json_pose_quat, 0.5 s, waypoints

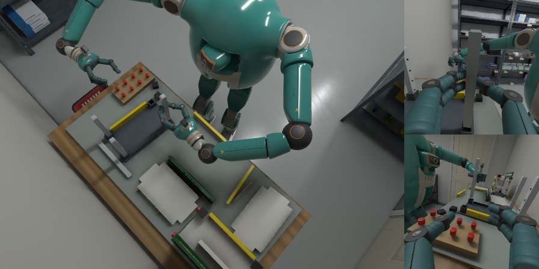R 368 -374 121, 11 99 -8, 97 -9 23, 60, tips 0 -39 145, 12 38 147, -12 38 147. L 407 -85 177, -37 -93 0, -93 37 2, 12, tips 0 14 143, 12 -15 145, -12 -15 146. Base. Camera 740 220 1092, -31 -14 -94, -45 89 1
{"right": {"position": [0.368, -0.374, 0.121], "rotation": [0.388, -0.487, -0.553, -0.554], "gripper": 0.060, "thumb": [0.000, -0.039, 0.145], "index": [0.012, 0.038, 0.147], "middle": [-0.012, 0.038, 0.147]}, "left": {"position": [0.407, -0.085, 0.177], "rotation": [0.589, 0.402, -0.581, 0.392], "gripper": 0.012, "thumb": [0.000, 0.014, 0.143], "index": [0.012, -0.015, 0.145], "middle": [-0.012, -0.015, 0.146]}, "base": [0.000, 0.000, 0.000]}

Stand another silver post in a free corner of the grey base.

{"right": {"position": [0.368, -0.374, 0.122], "index": [0.012, 0.039, 0.147]}, "left": {"position": [0.407, -0.088, 0.168], "rotation": [0.590, 0.402, -0.584, 0.387], "gripper": 0.000, "thumb": [0.000, -0.007, 0.133], "index": [0.012, 0.003, 0.138], "middle": [-0.012, 0.003, 0.138]}}
